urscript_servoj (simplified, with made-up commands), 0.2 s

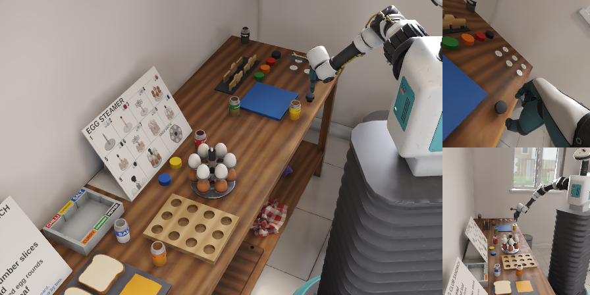R joints -48 69 74 36 -50 127, 89 -754 90, 0 0 -100, -39 -92 0, 32, tips 15 15 124, 15 79 125, 6 43 74, -10 40 66, -21 39 60. Torso joints 445. Base. Camera 540 918 1268, -3 -74 -67, -100 5 -1
servoj([-0.8418, 1.2005, 1.2862, 0.6308, -0.8784, 2.2083])
rq_move(170)
set_thumb([0.015, 0.015, 0.124])
set_index([0.015, 0.079, 0.125])
set_middle([0.006, 0.043, 0.074])
set_ring([-0.010, 0.040, 0.066])
set_little([-0.021, 0.039, 0.060])
set_torso([0.445])
set_base([0.000, 0.000, 0.0000])

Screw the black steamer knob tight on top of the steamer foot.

servoj([-0.6844, 1.1011, 1.1933, 0.5722, -0.9138, 2.0774])
set_thumb([0.015, 0.014, 0.124])
set_index([0.015, 0.080, 0.125])
set_ring([-0.010, 0.040, 0.065])
set_base([0.000, 0.000, -0.0006])
